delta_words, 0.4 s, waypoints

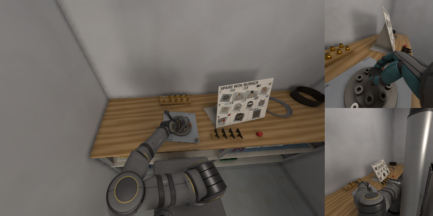R 128 608 411, -1 81 59, 99 -9 13, 29, tips 13 18 104, 20 57 105, 5 62 106. Base. Camera 694, 0 76 65, 100 0 0

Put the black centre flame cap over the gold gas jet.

R down 14 near 1 tipaway 0 close 15t502513497i499497499m500490497 B500500500
